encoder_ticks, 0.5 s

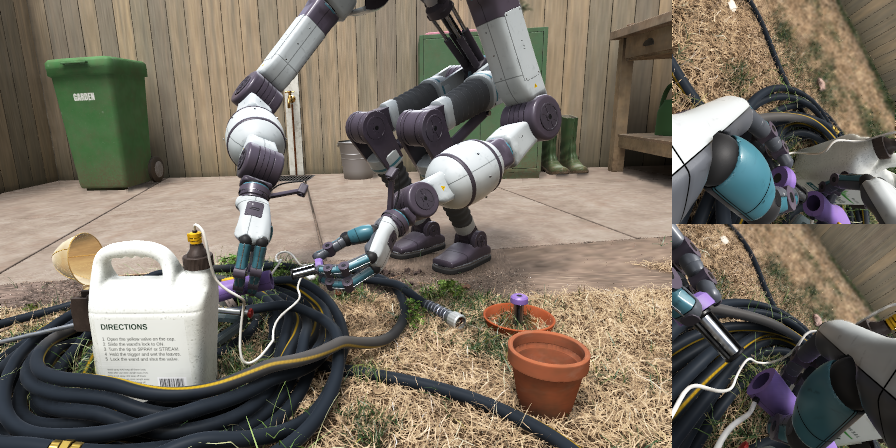R joints 88 11 -83 72 20 -38 20, 765 182 163, 19 -9 -98, 56 83 3, 27, tips 23 34 153, 31 82 154, 6 81 154. L joints 22 11 -1 99 -14 -13 131, 641 266 195, 81 -54 -23, -39 -79 47, 25, tips 21 -40 153, 31 -83 154, 6 -87 154. Torso joints 89. Camera 1160 1026 494, -57 -79 -23, -80 60 -4
3050,2177,1099,2873,2273,1611,2279,27,23,34,153,31,82,154,6,81,154,2294,2170,2037,3170,1893,1902,3544,25,21,-40,153,31,-83,154,6,-87,154,89

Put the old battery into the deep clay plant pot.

3050,2178,1099,2872,2275,1611,2278,12,27,80,132,29,51,141,6,65,148,2227,2357,2016,3284,1946,1715,3527,10,27,-84,131,29,-53,143,7,-69,148,89
